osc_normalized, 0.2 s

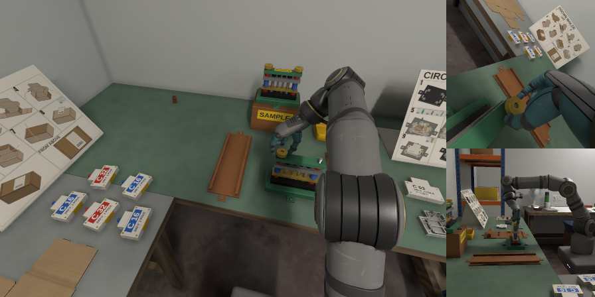R 470 117 934, 0 -1 -100, -25 97 0, 20, tips 13 17 105, 13 62 105, 6 36 62. Base. Camera 20 178 1346, 71 17 -69, 23 -97 0

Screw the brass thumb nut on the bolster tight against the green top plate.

[0.001, -0.002, -0.002, 0.000, -0.002, -0.046, 0.72, 0.001, 0.025, 0.000, 0.000, -0.027, 0.000, 0.000, 0.000, 0.000, 0.000, 0.000, 0.000]
